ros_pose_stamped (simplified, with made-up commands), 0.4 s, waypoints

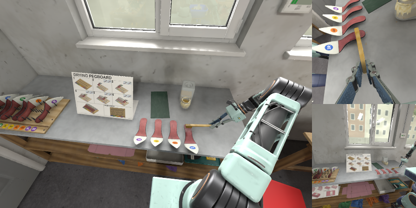R 478 -181 47, -17 65 -74, 98 3 -20, 13. Base. Head 6 49. Camera -2 143 763, 66 7 -75, 10 -99 0
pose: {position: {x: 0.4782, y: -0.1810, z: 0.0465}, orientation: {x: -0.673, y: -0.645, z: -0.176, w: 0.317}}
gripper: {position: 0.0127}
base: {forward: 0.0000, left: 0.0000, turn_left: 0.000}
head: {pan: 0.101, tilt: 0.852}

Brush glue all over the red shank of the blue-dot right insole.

pose: {position: {x: 0.5119, y: -0.1940, z: 0.0402}, orientation: {x: -0.677, y: -0.642, z: -0.165, w: 0.320}}
gripper: {position: 0.0098}
base: {forward: 0.0000, left: 0.0011, turn_left: 0.000}
head: {pan: 0.098, tilt: 0.850}
